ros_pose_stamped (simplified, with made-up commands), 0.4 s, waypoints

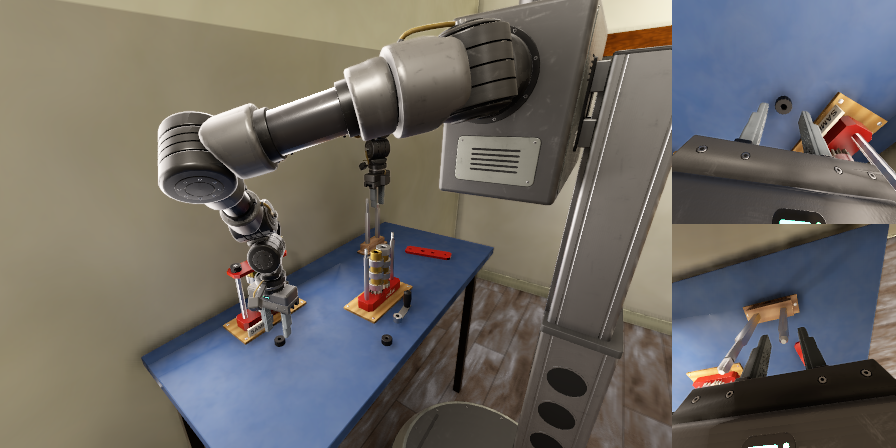R 550 -265 184, -1 0 -100, -1 -100 0, 39. L 438 349 46, 0 0 -100, 97 26 0, 44. Base. Camera -82 706 553, 61 -70 -37, -76 -64 -5
right_pose: {position: {x: 0.5495, y: -0.2652, z: 0.1838}, orientation: {x: 1.000, y: -0.006, z: -0.003, w: 0.000}}
right_gripper: {position: 0.0386}
left_pose: {position: {x: 0.4376, y: 0.3490, z: 0.0459}, orientation: {x: -0.608, y: -0.794, z: -0.001, w: 0.000}}
left_gripper: {position: 0.0438}
base: {forward: 0.0000, left: 0.0000, turn_left: 0.000}

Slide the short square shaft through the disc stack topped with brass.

right_pose: {position: {x: 0.5497, y: -0.2650, z: 0.1791}, orientation: {x: 1.000, y: -0.006, z: -0.002, w: 0.000}}
left_pose: {position: {x: 0.4373, y: 0.3492, z: 0.0459}, orientation: {x: -0.608, y: -0.794, z: 0.000, w: 0.000}}
base: {forward: -0.0001, left: 0.0000, turn_left: 0.000}
